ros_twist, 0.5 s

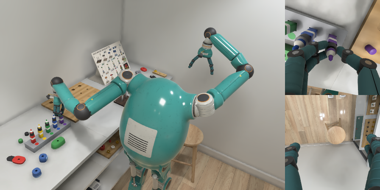R 361 -89 1233, 0 0 -100, 0 100 0, 126, tips 0 -75 146, 12 74 147, -12 74 147. L -222 594 892, 0 0 -100, 96 29 0, 14, tips 0 15 146, 12 -16 146, -12 -15 147. Base. Camera -1047 -434 1896, 74 39 -55, 52 -85 9

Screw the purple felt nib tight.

right_twist: {linear: {x: 0.000, y: 0.000, z: 0.000}, angular: {x: 0.00, y: 0.00, z: 0.00}}
right_gripper: {position: 0.126}
right_thumb: {thumb_x: 0.000, thumb_y: 0.000, thumb_z: 0.000}
right_index: {index_x: 0.000, index_y: 0.000, index_z: 0.000}
right_middle: {middle_x: 0.000, middle_y: 0.000, middle_z: 0.000}
left_twist: {linear: {x: -0.001, y: -0.005, z: -0.001}, angular: {x: 0.01, y: -0.01, z: -2.06}}
left_gripper: {position: 0.001}
left_thumb: {thumb_x: 0.000, thumb_y: 0.000, thumb_z: 0.000}
left_index: {index_x: 0.000, index_y: 0.000, index_z: 0.000}
left_middle: {middle_x: 0.000, middle_y: 0.000, middle_z: 0.000}
cmd_vel: {linear: {x: 0.000, y: 0.000}, angular: {z: 0.000}}
